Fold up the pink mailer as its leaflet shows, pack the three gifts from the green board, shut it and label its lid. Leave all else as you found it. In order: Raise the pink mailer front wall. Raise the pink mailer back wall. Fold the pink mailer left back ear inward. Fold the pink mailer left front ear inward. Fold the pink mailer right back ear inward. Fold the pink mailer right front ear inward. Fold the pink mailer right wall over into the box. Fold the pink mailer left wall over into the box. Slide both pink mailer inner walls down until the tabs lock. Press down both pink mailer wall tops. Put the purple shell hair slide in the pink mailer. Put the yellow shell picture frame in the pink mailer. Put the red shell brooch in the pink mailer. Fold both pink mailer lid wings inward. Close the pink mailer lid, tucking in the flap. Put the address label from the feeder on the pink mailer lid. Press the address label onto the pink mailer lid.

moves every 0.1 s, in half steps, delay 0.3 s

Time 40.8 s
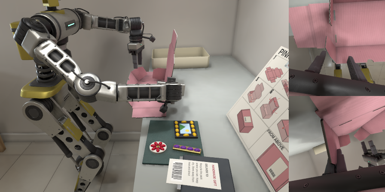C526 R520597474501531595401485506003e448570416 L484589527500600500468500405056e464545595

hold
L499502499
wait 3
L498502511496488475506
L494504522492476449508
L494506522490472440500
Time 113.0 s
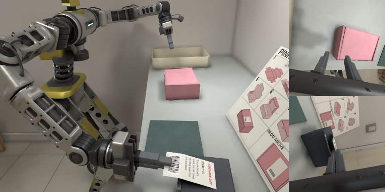C526 R508586345598507479507400499000e409529372 L531570537519593468491469405040e475530610

R513490620501496501500
R523502621500494503500
R527502622499494501500
R530500622500494500500
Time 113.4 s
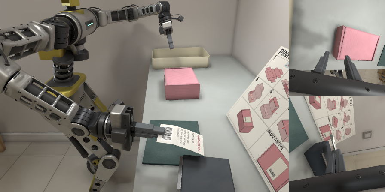C526 R508579367598507481507400498000e401527373 L531570537519593468491469405040e475530610

R532500623500494500500
R533500624
R530502625499496501500
R526500623499494501500
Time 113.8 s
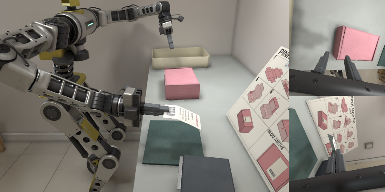C526 R514579394599508485508400498000e413530371 L531570537519593468491469405040e475530610

R522500625500494500500e607538522
R521500629501494501500
R521500632
R518502635500496500500
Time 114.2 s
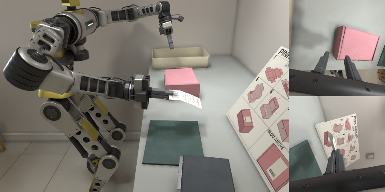C526 R520580422599509488509400499000e434539374 L531570537519593468491469405040e475530610

R518502635500494500500e613550584 L503500494501500501495
R518500632e604542591 L517504464510498504500
R515500627500496500500e586542599 L529510432517498505491
R513504617500494503500e566536594 L534514415522498506500
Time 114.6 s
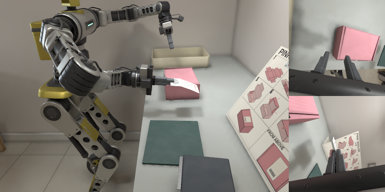C526 R524580451599510492510400499000e460550389 L532570537519593468491469405040e476530609

R511504607e551530587 L531520415523498505500
R509508597500496500500e538528586 L528522415523498505500
R506516586e528526579 L526526415522498506497
R503520562 L523528415519498506500
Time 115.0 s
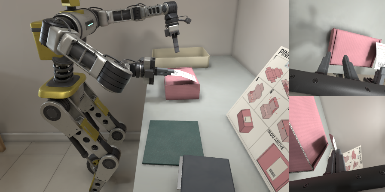C526 R527580477599511494511401500000e475558410 L538573520515597483494484401031e490527589

R500528538 L520532415516500506500
R497534516 L517538416510500509500
R492536503 L513542420503500511500
R493524502 L506528452500500508500
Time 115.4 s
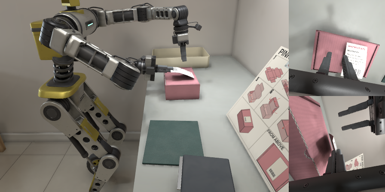C526 R527585491599510495510401500000e479564424 L544580502509600498496498400028e498527562

hold
L501500501
hold
L501504499
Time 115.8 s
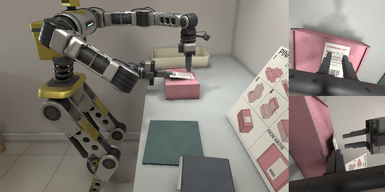C526 R526590492599510495510401500000e478567425 L546585491503600500496501400028e497530546

R499500499 L500522500
R497500497 L501540501
L503544500
L501536499
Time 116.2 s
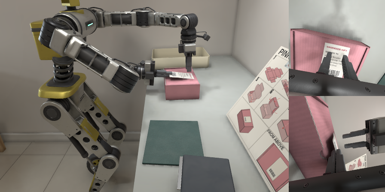C526 R526590492599510496510401500000e478567425 L546589491503600500496500400028e497531546

L500520500
R500500500500500500510
R500498500501500501507
R500498500501500501503
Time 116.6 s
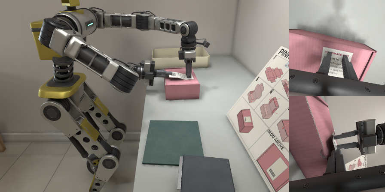C526 R526590491599510495510401500000e477566424 L546593491504600500496500400028e497535545

R500496500500500500500
R500492500
hold
R497498500
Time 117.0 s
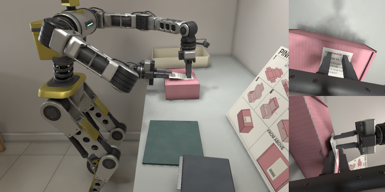C526 R526589492599511496511401499013e477566424 L546593491504600500496500400028e497535545

R472498501
R447496496501500501508e496508499
R453490457509502505500e487496461
R470484414516504509517e472478412
